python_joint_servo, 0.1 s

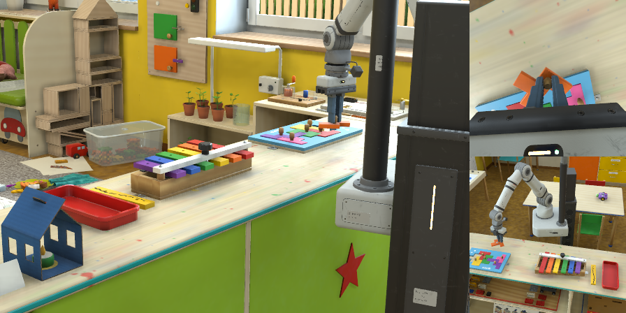R joints -49 30 104 0 46 -12, 406 392 95, -1 -1 -100, -87 50 1, 13. Torso joints 412. Base. Camera -1676 -240 562, 88 40 -26, 42 -91 2
arm.servo_j([-0.847, 0.526, 1.817, 0.005, 0.808, -0.206])
arm.gripper.move(0.013)
torso.move(0.412)
base.move(0.000, 0.000, 0.000)

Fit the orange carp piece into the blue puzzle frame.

arm.servo_j([-0.796, 0.638, 1.610, -0.001, 0.905, -0.584])
arm.gripper.move(0.000)
